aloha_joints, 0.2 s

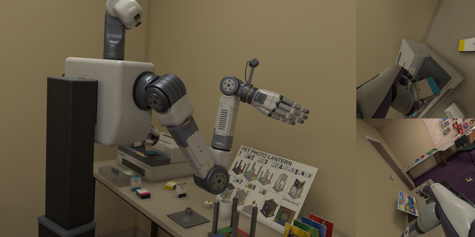R joints 28 13 17 141 120 105 -94, 368 -523 524, 66 -66 -36, -71 -71 0, 96, tips 15 -12 123, 21 106 124, 4 106 125, -13 107 122, -28 104 102. L joints 24 35 -25 103 12 -76 -1, 597 327 206, 13 49 -86, -95 31 3, 27, tips 14 -18 124, 15 -76 125, 6 -45 63, -10 -42 56, -22 -41 51. Torso joints 850. Base. Camera -704 -888 632, 78 61 -15, 63 -78 7
[0.412, 0.618, -0.428, 1.803, 0.202, -1.321, -0.016, 0.29, 0.014, -0.018, 0.124, 0.015, -0.076, 0.125, 0.006, -0.045, 0.063, -0.010, -0.042, 0.056, -0.022, -0.041, 0.051, 0.485, 0.230, 0.301, 2.462, 2.098, 1.839, -1.636, 1.00, 0.015, -0.012, 0.123, 0.021, 0.106, 0.124, 0.004, 0.106, 0.125, -0.013, 0.107, 0.122, -0.028, 0.104, 0.102, 0.850, 0.000, 0.000, 0.000]

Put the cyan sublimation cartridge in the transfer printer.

[0.479, 0.641, -0.466, 1.690, 0.089, -1.239, -0.068, 0.13, 0.015, -0.034, 0.121, 0.017, -0.060, 0.122, 0.006, -0.044, 0.063, -0.010, -0.042, 0.056, -0.021, -0.041, 0.051, 0.485, 0.230, 0.301, 2.462, 2.098, 1.839, -1.636, 1.00, 0.015, -0.012, 0.123, 0.021, 0.106, 0.124, 0.004, 0.106, 0.125, -0.013, 0.107, 0.122, -0.028, 0.104, 0.102, 0.850, 0.000, 0.000, 0.000]
